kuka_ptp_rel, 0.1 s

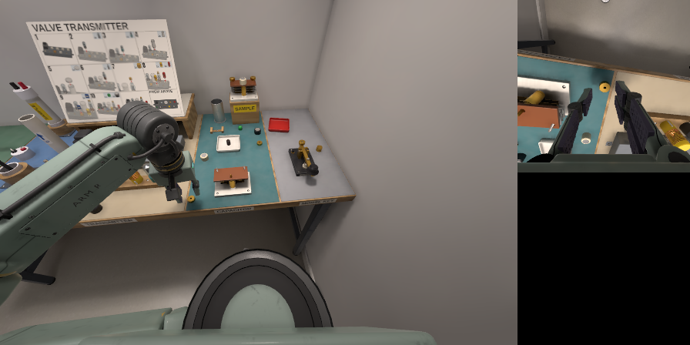R joints -104 98 69 134 -103 -96 -48, 515 203 64, 12 8 -99, -26 96 5, 38. Torso joints 608. Base. Camera 233 -1 483, 64 -1 -76, -1 -100 0

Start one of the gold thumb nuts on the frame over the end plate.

PTP_REL {A1 0.79, A2 -0.56, A3 1.50, A4 -1.32, A5 -0.03, A6 -0.34, A7 0.73}
GRIP(38.0)
